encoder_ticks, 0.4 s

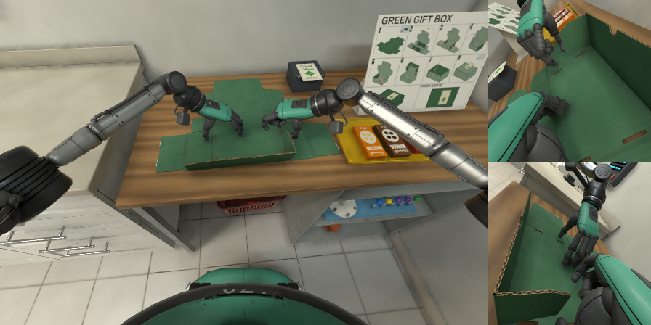R joints 55 44 -55 87 100 -54 -54, 539 -103 46, 9 23 -97, 25 94 25, 37, tips 15 11 114, 15 81 115, 6 44 74, -10 40 66, -22 39 60. L joints 61 31 -60 76 86 -64 -49, 555 68 18, 2 -2 -100, -20 98 -2, 96, tips 13 8 123, 21 -106 124, 6 -101 127, -13 -107 122, -28 -104 102. Torso joints 257. Base. Head 0 49. Camera 125 0 479, 57 0 -82, 0 -100 0
2668,2554,1421,3040,3183,1431,1429,37,15,11,114,15,81,115,6,44,74,-10,40,66,-22,39,60,2746,2402,1367,2911,3028,1321,1494,96,13,8,123,21,-106,124,6,-101,127,-13,-107,122,-28,-104,102,257,0,0,2048,2047,2602

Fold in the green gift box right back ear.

2733,2487,1394,2861,3113,1475,1418,27,16,20,111,16,74,114,6,44,72,-10,40,64,-21,39,58,2767,2353,1318,2950,2976,1341,1613,96,14,12,123,21,-106,124,4,-106,125,-13,-107,122,-28,-104,102,258,0,0,2048,2047,2602
